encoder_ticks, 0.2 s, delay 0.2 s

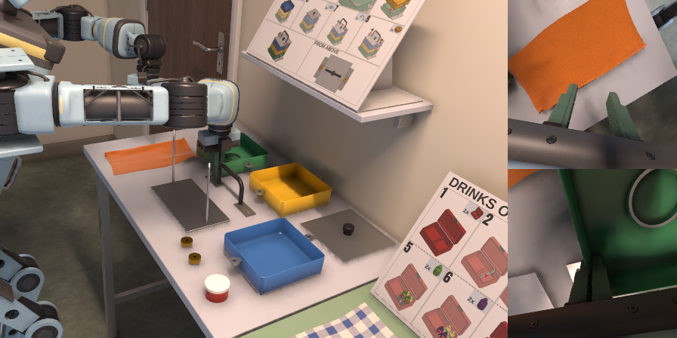R joints 116 19 -109 70 96 -71 -38, 599 -132 21, 0 0 -100, 100 -3 0, 3. L joints 113 31 -90 99 -84 85 -69, 479 100 107, -12 -11 -99, -68 74 0, 40. Torso joints 406. Base. Camera -51 -1208 711, 52 71 -48, 83 -54 9
3366,2269,808,2845,3137,1235,1612,3,3339,2401,1024,3179,1092,3020,1258,40,406,0,0,2048

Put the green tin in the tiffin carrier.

3406,2289,818,2890,3151,1206,1631,0,3340,2402,1024,3181,1092,3021,1259,40,405,0,0,2048
